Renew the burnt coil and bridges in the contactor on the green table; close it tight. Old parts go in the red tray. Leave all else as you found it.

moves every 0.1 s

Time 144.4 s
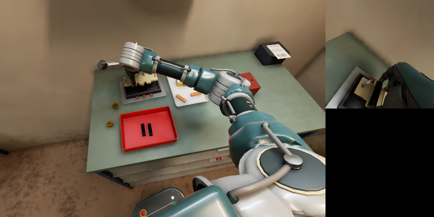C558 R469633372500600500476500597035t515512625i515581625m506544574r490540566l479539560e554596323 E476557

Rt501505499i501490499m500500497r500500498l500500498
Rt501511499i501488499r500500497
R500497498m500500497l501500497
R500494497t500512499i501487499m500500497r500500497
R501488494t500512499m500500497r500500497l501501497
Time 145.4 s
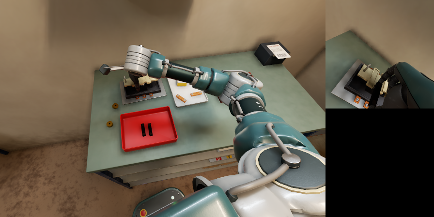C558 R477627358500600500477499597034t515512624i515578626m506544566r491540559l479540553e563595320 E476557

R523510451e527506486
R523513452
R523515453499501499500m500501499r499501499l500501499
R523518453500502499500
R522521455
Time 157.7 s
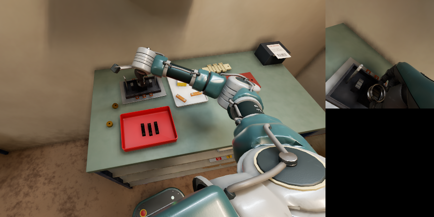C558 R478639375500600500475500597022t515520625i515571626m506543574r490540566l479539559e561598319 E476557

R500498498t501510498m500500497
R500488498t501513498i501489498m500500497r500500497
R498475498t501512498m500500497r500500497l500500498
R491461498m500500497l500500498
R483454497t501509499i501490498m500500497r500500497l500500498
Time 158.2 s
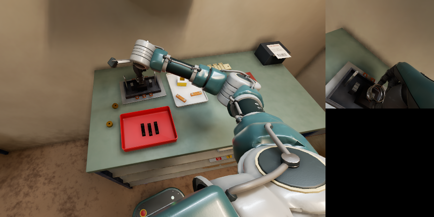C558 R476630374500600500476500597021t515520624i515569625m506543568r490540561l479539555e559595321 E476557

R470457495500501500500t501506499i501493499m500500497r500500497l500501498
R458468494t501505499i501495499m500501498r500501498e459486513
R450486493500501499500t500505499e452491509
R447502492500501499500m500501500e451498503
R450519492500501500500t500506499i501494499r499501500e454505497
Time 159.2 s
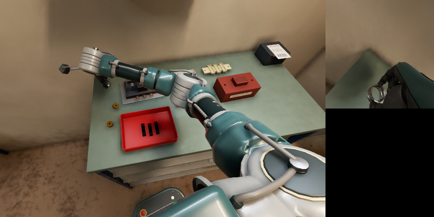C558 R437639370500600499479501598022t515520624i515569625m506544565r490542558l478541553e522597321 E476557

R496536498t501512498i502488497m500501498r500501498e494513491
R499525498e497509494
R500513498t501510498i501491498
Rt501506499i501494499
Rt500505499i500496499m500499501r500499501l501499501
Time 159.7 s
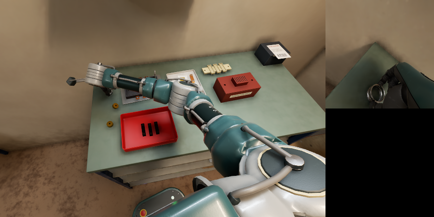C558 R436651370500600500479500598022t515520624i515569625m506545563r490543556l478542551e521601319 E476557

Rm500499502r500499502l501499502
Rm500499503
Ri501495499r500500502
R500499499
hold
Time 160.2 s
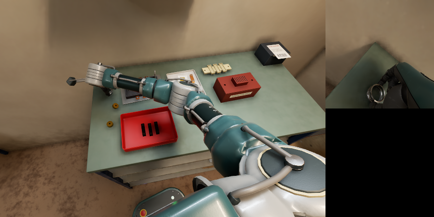C558 R436651370500600500479500598022t515520624i515570625m506544566r490542559l479541553e521601319 E476557

R500499499
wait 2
Rt500503500i500497500
Rt501500500i500499500
Rt500499500i500501500
R500497499t500498500i500502500
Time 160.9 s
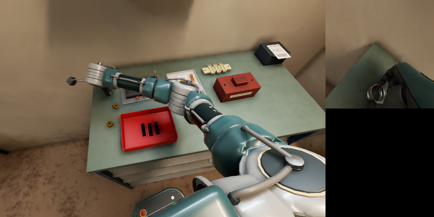C558 R436651370499600500479500598024t515519624i515570626m506544566r490542559l479541553e521601319 E476557

R500488499t500498500i500503500
R502478499t500497500i500503500
R510469500t500492500i500510500m500500503r500500502l500500502
R522466501t500490500i500512500m500499505r500499505l500498503
R536471503500499500500t500493500m500500506l501498503
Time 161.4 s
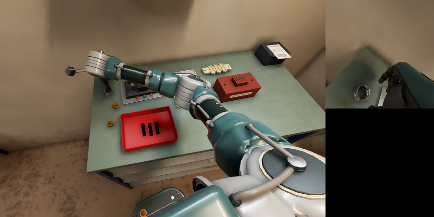C558 R443637371499600500479500598038t515510624i515582626m506543570r490541562l479540555e526598322 E476557

R547480505m500500505r500498503l501498503e544494508
R552490505r500500502l500500502e549496504
R553497505499499499500m500500502r500500502l500500502e549498500
R551504504499498499500r500500502e548499496
R547508505l500500502
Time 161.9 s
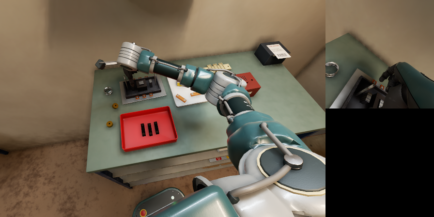C558 R467634374500600500477500597041t515508624i515585626m506544574r490541565l479539558e551596323 E476557

R535512503500499500500
R521512501
R509508500
hold
hold
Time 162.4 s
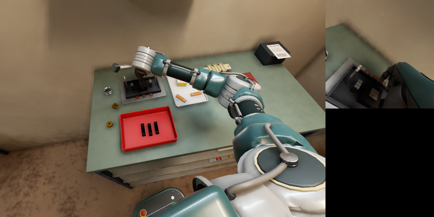C558 R478639375500600500476500597041t515508624i515585626m506544574r490540566l478539560e561597320 E476557

hold
R500505498
R500511498501500500500
R499514498
R499512498
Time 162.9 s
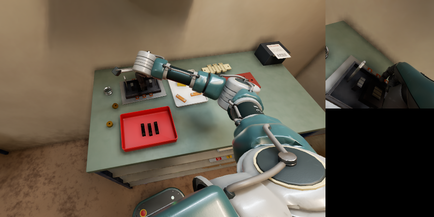C558 R478642375500600500476500597041t515508624i515585626m506544574r490540566l478539560e561598319 E476557

R499508498
hold
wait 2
R499499498t500505500i500495500
Rt500511500i500489500
Rt500512500i500489500
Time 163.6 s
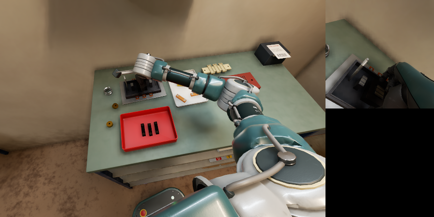C558 R478645374500600500476500597038t515510624i515582626m506544574r490540566l478539560e561599319 E476557

Rt500510500
Rt500500499
Rt501508499i502488498m500500498r500500498l501501498
Rt502516497i503480496m500500497r500500497
R499498499t502520496i503479495m500500497l501500497
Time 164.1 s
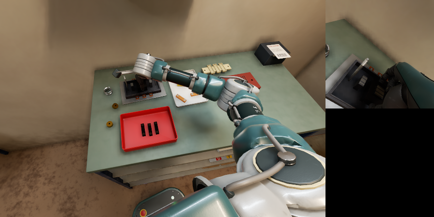C558 R478645374500600500476500597027t515517624i516574625m506544572r490540564l479540558e561599318 E476557

R499488498t501523495i502478494m500500497r500500497l501500497
R499477498i502478494m500500497r500500497
R499469497m500500497l500500498
R499468493m500500497r500500497l500500498e501487507
R498472479500501499500
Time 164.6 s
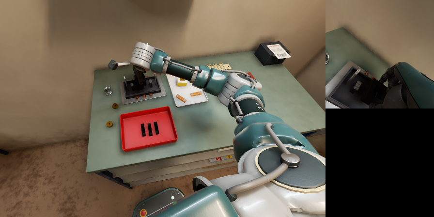C558 R477632372500600500476500597027t515517624i515575625m506544567r491540560l479539554e561595320 E476557

R497480463t502522496m500500497r500500497l500501498
R495490451500501500500
R495496446499501500500m500500497r499501498l500501498
R494501443499501500500
R493504443500502500500e494512495
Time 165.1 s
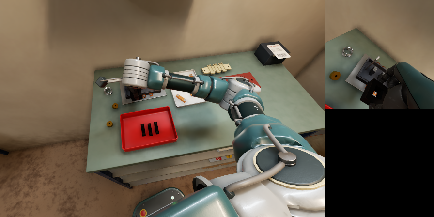C558 R475629346499600500478500598027t515517624i515574625m506544564r490541557l479541552e561598319 E476557

R494509443t502522495m500501499r500501499l500501499
R494510444500501499500
R494514445499501499500
R494518448r500501499
R495523460500501500500e491517488
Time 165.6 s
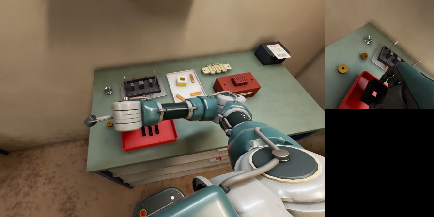C558 R472636321500600500480500598027t515517624i515574625m506545563r490542556l478542551e555608314 E476557

R497525473
R499524486
R499520494499500499500
R499511499
hold
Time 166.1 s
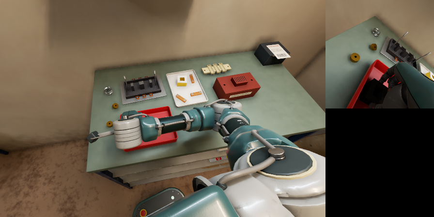C558 R471647314500600500481500598027t516517624i515574625m506545563r490542556l478542551e554614310 E476557

R500500499
hold
Rt501517497i502483497r500501500
Rt500506499i500494499r500501500
Rt500499500i500501500r500499500
Rt500499500i500501500r500499500
R499499499t500498500i500502500
R500490499t500498500i500502500
R501479500t500495500i500505500m500500502r500500501l500499501
R507474508500501500500t500490500i500510500m500499506r500498503l501498503
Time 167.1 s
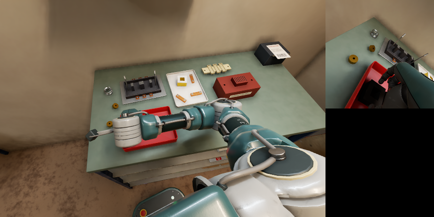C558 R472643314500600500481500598033t515514624i515579625m506545563r490542556l478541551e554613311 E476557

R515474518500502500500t500487500i500514500m500500506r500499506l500498505e515483511
R525480530500503500500m500500506l500499503e529479509
R531487537500504500500t500495500m500500505r500500503l500500502e538478504
R534493540500505500500m500499505r500500502l501500502e541478500
R534496540501505500500r500500502
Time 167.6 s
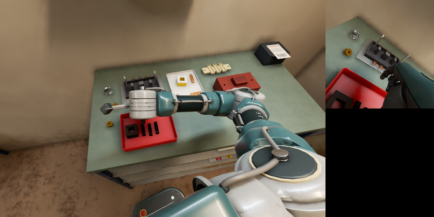C558 R485634330500600499487501599052t515501624i515592625m506544573r490540562l478539556e568602314 E476557

R534499541501505500500
R534500541500505500500r500500502l500500502
R534502541500505500500r500500502
R534503540501505500500l500500502
R534504540501505500500e524481493
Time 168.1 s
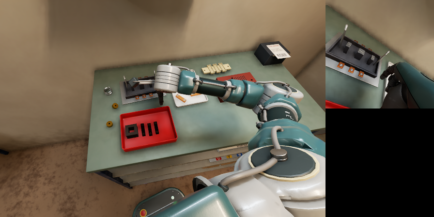C558 R503634352500600500496500600052t515501624i515592625m506543574r490541565l479539559e585593310 E476557

R534505540500505500500
R534505541501505500500
R533506540501504500500
R532508539501504500500
R531508536501504500500
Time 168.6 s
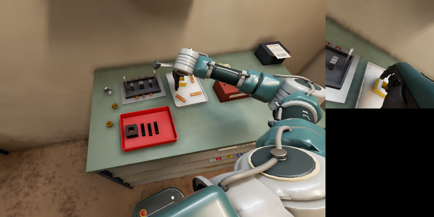C558 R521638374500600500504500600052t515501624i515592625m506543574r490541566l479539559e592587307 E476557

R524508528500504500500
R516507518500503500500
R507504508
R502501501
R500499499
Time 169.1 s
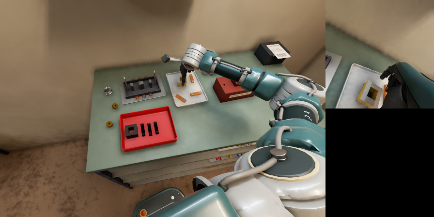C558 R529641383500600500508500600052t515501624i515592625m506543574r490541566l479539559e592587307 E476557

hold
R499500499t500503500i501497500
R498506499501499500500t500508500i501492500
R497512499501497500500t500512500i500488500
R498514499t500511500i500488500
R499512499t500511500i500488500
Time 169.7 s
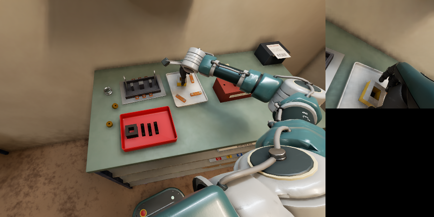C558 R529645384500600500505500600036t515512624i515581625m506543574r490541566l479539559e592588306 E476557

Rt500510500i500489500
Rt499500500i500495500
Rt500501499i500496499
Rt501509499i501488498m500500498r500500498l500500498
Rt502519497i502482496m500500497r500500497
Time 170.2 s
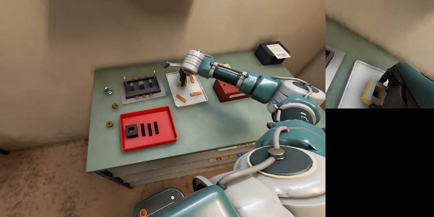C558 R529647384500600500505500600029t515515624i515574625m506543573r490541565l479539558e592589306 E476557

R499498498t502522496i503481495m500500497l501500497
R498488498t502524495i503478495m500500497r500500497
R496474498500499500500m500500497r500500497l501501498e503489503
R488460497500498500500m500500497l500500498e500486507
R479452495500496500500m500500497r500500497l500500498
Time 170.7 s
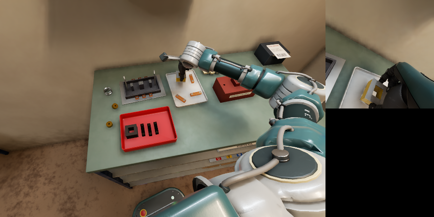C558 R527638383500600500504500600027t515517624i516574626m506543569r490541561l479540555e592585308 E476557

R468452493500495500500m500500497l500500498
R461457491500494500500
R454464490500492500500m500500497r499501498l500501498
R451470490500491500500
R447478489500491500500
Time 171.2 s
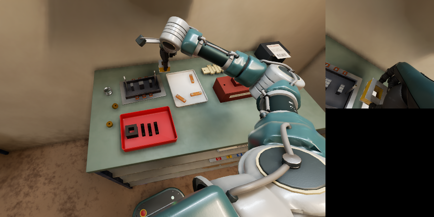C558 R503616379500600500490500600027t515517624i516574626m506543564r490541558l479541552e580585317 E476557

R446486488500492500500m500501498r500501498l500501499e463504518
R446499488500492500500e464505515
R450513489500492500500
R463530492500494500500
R476540495501496501500
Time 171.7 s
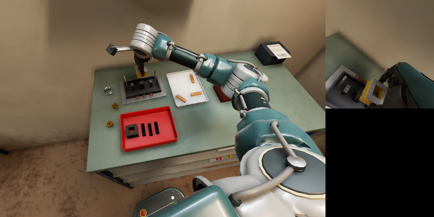C558 R479623375501600500477500597028t515517624i516574626m506544563r490542556l478541551e563589323 E476557

R489537496501498501500
R496526497
R500513499
R500504499500500500500
hold
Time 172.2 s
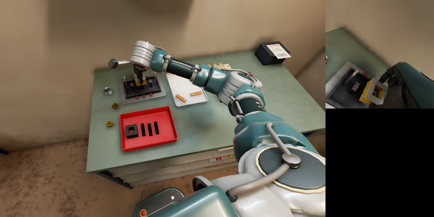C558 R478633374500600500476500597028t515517624i516574626m506544563r490542556l478541551e561595321 E476557

hold
R500501499
R501504500500501500500
R501510500
R500513499
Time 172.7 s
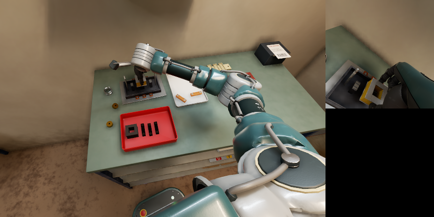C558 R478636375500600500477500597028t515517624i516574626m506544563r490542556l478541551e561596321 E476557

R500516499
R500517498
R500516498e500503498
R499513499
R499507499
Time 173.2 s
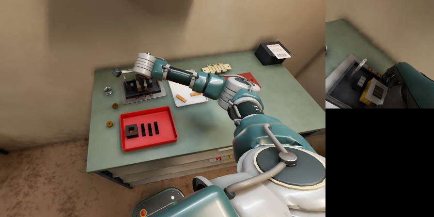C558 R478645375500600500477500597028t515517624i516574626m506544563r490542556l478541551e561598319 E476557

R499502498
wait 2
Rt502517497i501483496r500501500
Rt500506499i500494499
Rt500499500i500501500r500499500
R500498499t500499500i501501500r500499500
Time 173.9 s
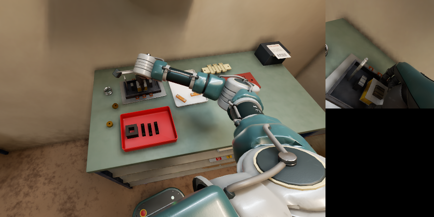C558 R478645375500600500477500597029t515516624i515574626m506544563r490543556l478541551e561599319 E476557

R499489499t500499500i501502500
R497479498t500498500i500502500
R486474497t500495500i500507500m500500502r500500501l500499501
R474476496t500490500i500511500m500499506r500499502l500499504
R459484493499501499500t500493500i500510500m500500507r500499506l500499503
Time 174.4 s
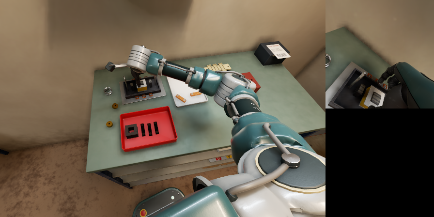C558 R472636374500600500477500597038t515510624i516582626m506544565r490541557l478541553e556596322 E476557

R449493492m500500506r500499504l501499506
R444501492500501500500i499502500m500500506r500500503e449499505
R446506492r500500502l501499504
R450512492501501500500r500500502
R454518492m500500501r500500502
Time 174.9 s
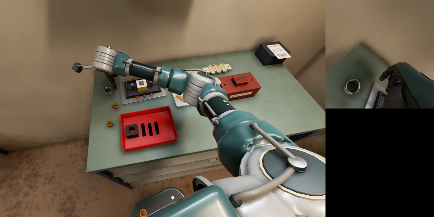C558 R448636372500600499478501598045t515505624i515588626m506544573r490540563l479539559e530596323 E476557

R467520494r500500502
R482518496m500500501r500500502
R494512498r500500502
hold
R500500499500501500500
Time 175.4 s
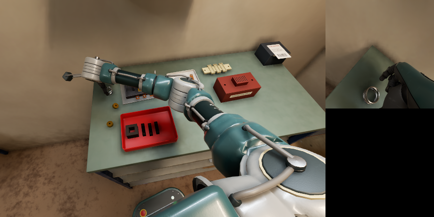C558 R436645370500600500479500598045t515505624i515588626m506544574r490540565l479539559e521598320 E476557

hold
hold
R499505498501499500500t499503500i500499500
R499512498t499508500i500493500
R499515498t500512500i500490500
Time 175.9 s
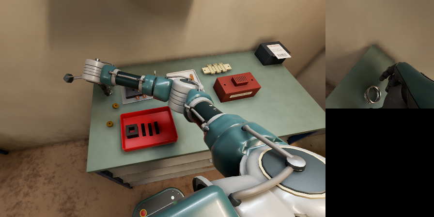C558 R436647370500600500479500598042t515508624i515586626m506544574r490540566l479539559e520599319 E476557

R499512498t500511500i500490500
R500506498t500510500i500489500
R500501499t500509500i500488500
Rt500508500i500494500
Rt500498500
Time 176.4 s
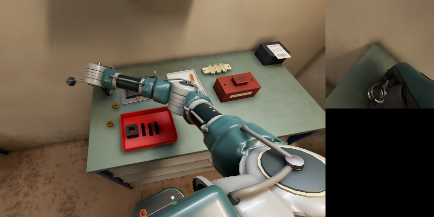C558 R436650370500600500479500598022t515521625i515572626m507544574r490540566l479539559e520601319 E476557

Rt501502499i501494498m500500499r500500499
Rt501507498i501489497m500500497r500500497l500500498
Rt501512498i501488497
R500498498t501512498i501490498m500500497r500500497l501500497
R500489498t501513498i502490498m500500497r500500497
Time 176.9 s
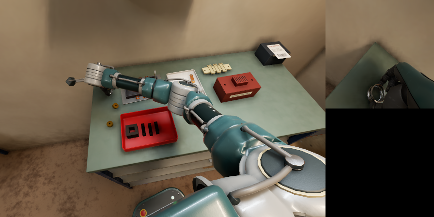C558 R436650370500600500479500598021t515520624i515569625m507544571r490540563l479539557e520601319 E476557

R501476499t500511498i501491498m500500497l501501497e503489507
R503462500t500506499i500494499m500500497r500500497e505484510
R508454499t500505499i500495499m500500497l500500498e508483511
R515450500500500500500t501505499m500500497r499501498l500501499e514483512
R521452501500499500500t501506499e519483512
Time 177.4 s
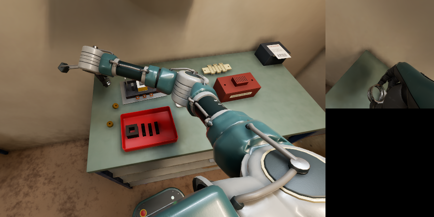C558 R439631370500600501479499598022t515520624i515570625m507544567r490540559l479540554e525594324 E476557

R531458502t501508499i501493499r499502499l500501499
R539466503500499500500t500509499i501492499m500501499
R546478504t501510498i502491498m500501498r500501498l500501498
R549490505500499500500t501511498i502489498r500501498
R549507505t501512498i502488498m500500498
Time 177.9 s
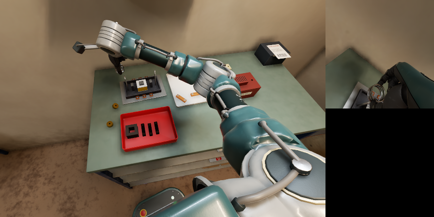C558 R460616372499600501477499597022t515521624i515570625m507545564r490542557l478542552e544590327 E476557

R546520504500499499500t501508499i501492499r500501499l500500499e546504492
R536533503499499499500t500505499i500495499m500500501l500499500
R525538502499499500500r500500501l500499501
R512535500m500500503r500499502l501499502
R504526499t501505499
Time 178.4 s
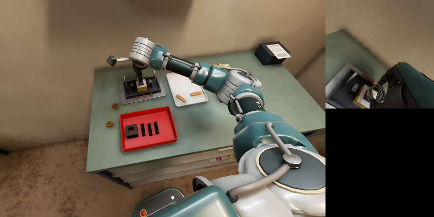C558 R477632374500600500475500597022t514520624i515570626m507545565r490542557l478541552e560595321 E476557

R500514499
hold
hold
hold
R500502499
R500506499
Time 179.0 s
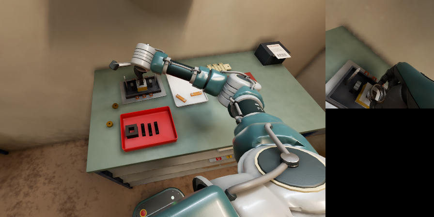C558 R477635374500600500475500597022t515520624i515570625m507545566r490542558l479540553e561596320 E476557

R500509499
R500509499501500500500
R499506499
R499502498
hold
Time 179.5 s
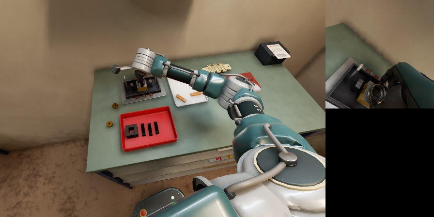C558 R478640375500600501476499597022t515520624i515570625m507545566r490542558l479540553e561598319 E476557

hold
R500499499t500504500i501496500r500500501
R500499499499500500500t500501500i500499500r500500501
Rt500499500i500501500r500500499
R499497499t500499500r500500499
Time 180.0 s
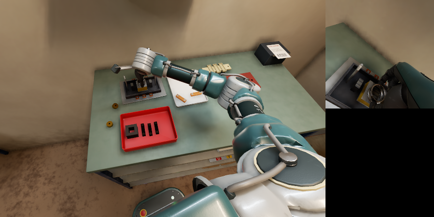C558 R478640375500600500476500597024t515519624i515571626m507545566r490542559l479540553e561598319 E476557

R499488499t500498500i500502500
R502478499t500497500i500503500
R512475503t500494500i500507500m500500501r500500501l500500501
R525479507t500489500i500512500m500499504r500500502l500499502
R539486512t500485500i500516500m500499505l501498503e531485496
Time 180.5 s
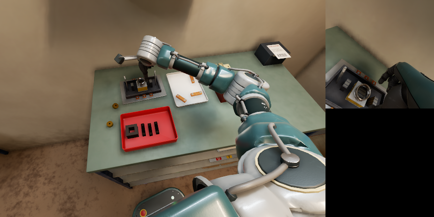C558 R485630377500600500476500597037t515511624i515581626m507544569r490542560l478540554e565594320 E476557

R549493515t500483500i500517499m500500505r500500502l501498503e537484492
R553498516500501500500t500484500i500516500m500500504r500500502l501499503
R553502516t500491500l500500502
R553505516r500500502
R552506517m500500501r500500502l500500501
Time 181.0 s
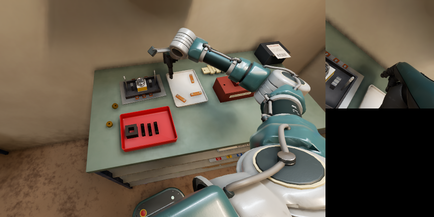C558 R510630385500600500476500597063t515494624i515599626m507544573r490542562l479538558e584587314 E476557

R552507516500501500500l500500501
R552508516r500500502l500500501
R553509516l500501501e521487487
R553509516501501500500r500499501e519486488
R552509516r500499501
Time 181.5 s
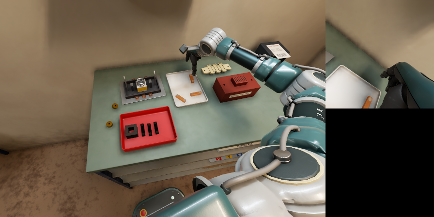C558 R541635395500600500477500597062t515494624i515598626m507544574r490541565l479539559e596580306 E476557

R551511516
R552511516
R552511516
R551511515500501500500
R547511514
